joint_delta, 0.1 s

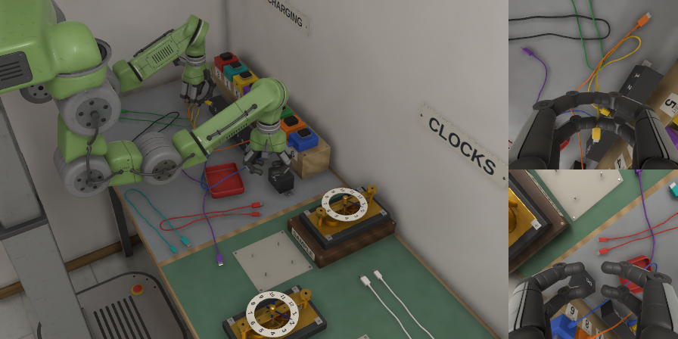R joints 0 -15 76 49 123 144 -23, 502 -197 946, 0 1 -100, -82 57 1, 21, tips 18 -18 131, 18 18 131, -18 18 130, -18 -18 130. L joints 1 -16 71 56 119 147 -35, 485 210 928, -2 2 -100, 90 43 -1, 0, tips 19 4 131, 18 -4 131, -18 -2 129, -18 13 129. Torso joints 746. Base. Camera -67 -1144 1966, 36 64 -68, 87 -49 -1

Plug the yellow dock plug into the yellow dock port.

R500501499499500500500500t500500500i500500500m500500500r500500500 L524610427464463535679500t499476478i500535464m500530469r500468474 B500500500
